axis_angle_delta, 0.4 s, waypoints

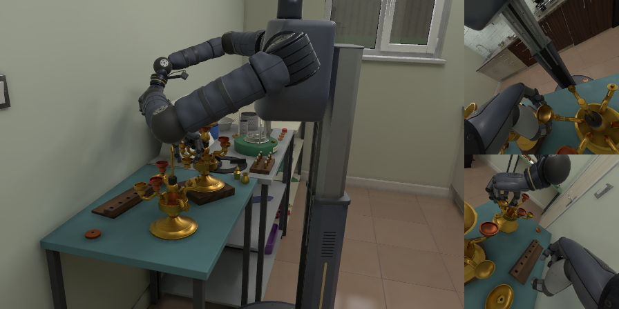R 491 -291 279, 0 0 -100, 32 95 0, 25, tips 15 19 124, 15 74 125, 6 44 74, -10 40 66, -21 40 59. L 344 -61 213, 0 1 -100, 100 8 1, 34, tips 15 -20 124, 24 -69 126, 7 -69 126, -10 -43 56, -22 -42 51. Base. Camera 223 1152 656, -2 -94 -33, -100 1 3

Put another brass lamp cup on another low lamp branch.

right position: -0.1 0.1 0.0; rotation: 0.16 -0.89 -0.42 0.1; gripper: 2.4; thumb: 0.0 0.0 0.0; index: 0.0 0.0 0.0; middle: 0.0 0.0 -0.1; ring: 0.0 0.0 0.0; little: 0.0 0.0 0.0
left position: -0.8 -0.4 -3.8; rotation: 0.00 0.00 -1.00 2.5; gripper: 1.9; thumb: 0.3 -1.6 -0.3; index: -0.1 0.9 -0.2; middle: 0.0 0.5 -0.2; ring: 0.0 0.0 0.0; little: 0.1 0.1 0.1
base: 0.0 0.0 0.1
